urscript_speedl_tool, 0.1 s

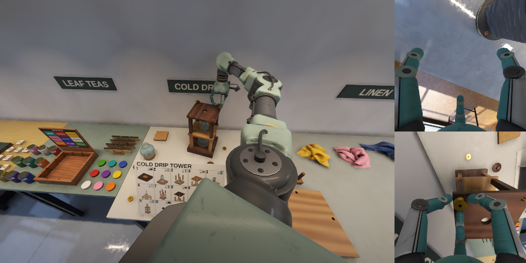R 134 435 703, 0 100 0, -78 0 -63, 35, tips 0 -26 146, 21 13 146, -22 12 146. L -355 323 -495, 0 100 0, 55 0 84, 142, tips 0 82 147, 71 -41 147, -71 -41 147. Base. Head -57 43. Camera 774, 0 69 73, 100 0 0

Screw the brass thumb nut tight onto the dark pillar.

speedl(in_tool([0.000, 0.000, 0.000, 0.00, 0.01, -2.19]), a=5) # right
rq_move(192) # right
set_thumb([0.000, 0.000, 0.000]) # right
set_index([0.000, 0.000, 0.000]) # right
set_middle([0.000, 0.000, 0.000]) # right
speedl(in_tool([0.000, 0.000, 0.000, 0.00, 0.00, 0.00]), a=5) # left
rq_move(0) # left
set_thumb([0.000, 0.000, 0.000]) # left
set_index([0.000, 0.000, 0.000]) # left
set_middle([0.000, 0.000, 0.000]) # left
set_base([0.000, 0.000, 0.00])
set_head([0.00, 0.00])
